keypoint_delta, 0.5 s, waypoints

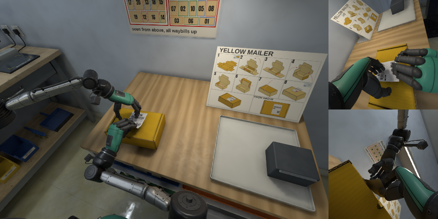R -193 508 391, 57 40 72, -6 -85 52, 0, tips 15 40 123, 21 52 125, 4 50 125, -12 46 121, -28 49 109. L -210 505 437, -9 99 -12, -96 -12 -24, 55, tips 15 -12 124, 21 -82 125, 4 -82 125, -12 -83 122, -28 -85 109. Base. Camera 1392, -7 73 68, 100 9 0

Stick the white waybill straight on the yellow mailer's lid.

R500500500500504498500496503t500507498i500496498m500497498r500501501l500501500 L501520501506501498497500497t500500500i500500500m500500500r500500500l500500500 B500500500
